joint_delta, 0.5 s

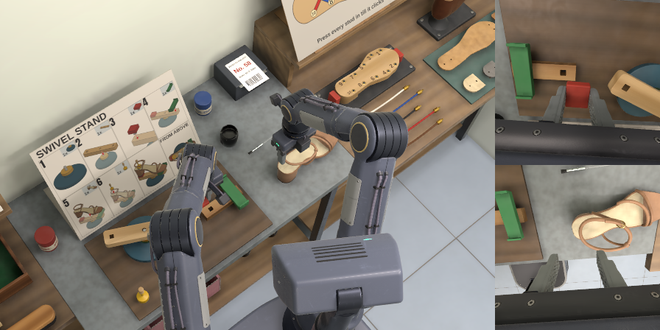R joints 21 28 -1 98 -25 49 -6, 447 -384 973, 0 0 -100, 0 -100 0, 52. L joints -37 71 -3 64 -16 57 44, 503 -133 916, 0 0 -100, 3 100 0, 30. Torso joints 589. Base. Camera -161 325 2590, 35 -32 -88, -62 -78 4

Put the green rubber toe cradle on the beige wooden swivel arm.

R350605490498473455690500 L582419537595442479263470 B500500500
